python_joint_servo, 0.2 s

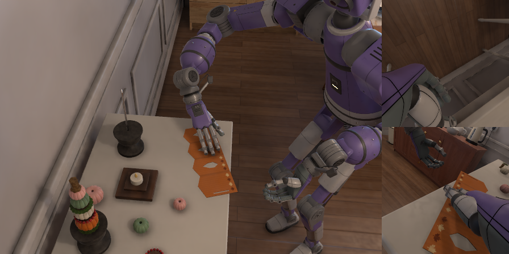R joints 78 55 -75 95 -76 55 130, 430 -158 -10, -18 5 -98, 21 98 1, 29, tips 55 104 74, 27 143 97, 4 154 101, -18 145 97. L joints -11 0 -2 132 8 -43 154, 385 155 2, 95 -31 -1, -5 -19 98, 26, tips 15 -26 125, 21 -67 125, 4 -68 126, -12 -68 122. Torso joints 432. Base. Camera 926 707 994, -32 -64 -69, -89 45 -1
right.servo_j([1.363, 0.958, -1.304, 1.663, -1.329, 0.965, 2.274])
right.gripper.move(0.029)
right.move_thumb(0.055, 0.104, 0.074)
right.move_index(0.027, 0.143, 0.097)
right.move_middle(0.004, 0.154, 0.101)
right.move_ring(-0.018, 0.145, 0.097)
left.servo_j([-0.189, 0.000, -0.038, 2.299, 0.147, -0.748, 2.688])
left.gripper.move(0.026)
left.move_thumb(0.015, -0.026, 0.125)
left.move_index(0.021, -0.067, 0.125)
left.move_middle(0.004, -0.068, 0.126)
left.move_ring(-0.012, -0.068, 0.122)
torso.move(0.432)
base.move(0.000, 0.000, 0.000)

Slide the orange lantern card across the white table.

right.servo_j([1.377, 0.903, -1.335, 1.710, -1.414, 0.940, 2.394])
right.gripper.move(0.028)
right.move_middle(0.004, 0.152, 0.104)
right.move_ring(-0.018, 0.144, 0.099)
left.servo_j([-0.188, 0.000, -0.038, 2.299, 0.148, -0.748, 2.688])
